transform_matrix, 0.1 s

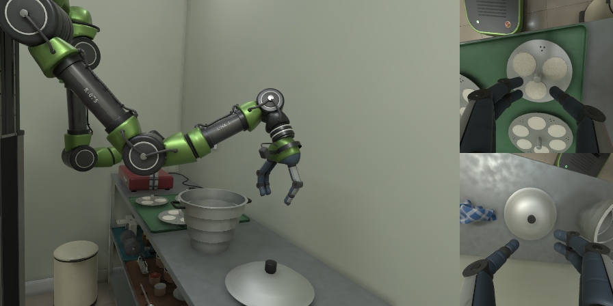R 663 -319 265, -5 8 -100, -48 87 9, 55, tips 0 -37 146, 12 36 147, -12 36 147. L 378 456 90, 0 -9 -100, 0 100 -9, 42, tips 0 30 145, 12 -29 146, -12 -29 146. Base. Camera 318 -1033 464, 28 95 -13, 96 -27 7
right matrix: -0.876 -0.479 -0.047 0.663 -0.482 0.873 0.076 -0.319 0.005 0.089 -0.996 0.265; gripper: 0.055; thumb: 0.000 -0.037 0.146; index: 0.012 0.036 0.147; middle: -0.012 0.036 0.147
left matrix: -1.000 -0.002 -0.002 0.378 -0.002 0.996 -0.092 0.456 0.002 -0.092 -0.996 0.090; gripper: 0.042; thumb: 0.000 0.030 0.145; index: 0.012 -0.029 0.146; middle: -0.012 -0.029 0.146
base: 0.000 0.000 0.000

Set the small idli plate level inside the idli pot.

right matrix: -0.876 -0.479 -0.046 0.663 -0.482 0.873 0.075 -0.319 0.004 0.088 -0.996 0.264; index: 0.012 0.036 0.146; middle: -0.012 0.036 0.146
left matrix: -1.000 -0.001 -0.001 0.376 -0.001 0.996 -0.091 0.455 0.001 -0.091 -0.996 0.055; gripper: 0.033; thumb: 0.000 0.025 0.145; index: 0.012 -0.024 0.146; middle: -0.012 -0.024 0.146
